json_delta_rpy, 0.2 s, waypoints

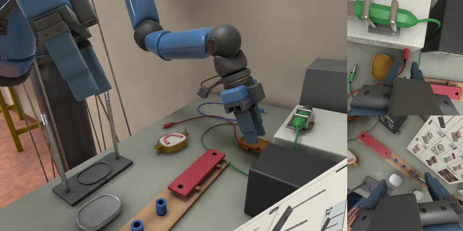R 458 -226 259, 42 5 -91, 68 -68 27, 94. L 605 74 79, 41 -2 -91, -6 -100 0, 32. Base. Camera 737 -407 354, -55 72 -42, 80 59 -4

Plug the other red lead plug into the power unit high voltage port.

{"right": {"position": {"x": -1.1, "y": 0.2, "z": 0.7}, "rotation": {"roll": 0.0, "pitch": -0.1, "yaw": 0.0}}, "left": {"position": {"x": -33.9, "y": 6.2, "z": 17.0}, "rotation": {"roll": 0.0, "pitch": 0.0, "yaw": -8.5}}}
